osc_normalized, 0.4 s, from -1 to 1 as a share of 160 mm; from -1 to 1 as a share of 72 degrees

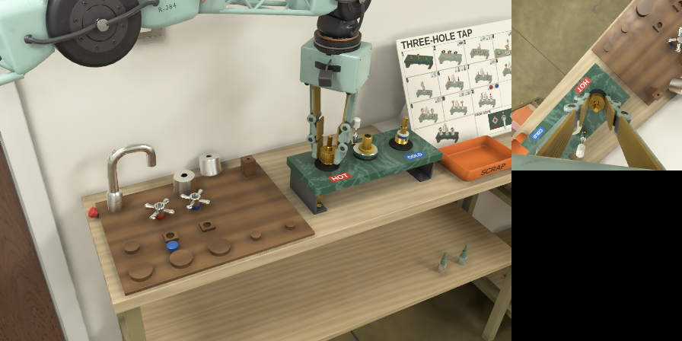R 1135 216 115, 3 0 -100, -58 81 -1, 38. Camera 588 -576 720, 35 74 -57, 91 -42 1

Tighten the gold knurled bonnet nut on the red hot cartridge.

[-0.001, 0.001, -0.002, 0.012, 0.001, -0.490, 0.70]
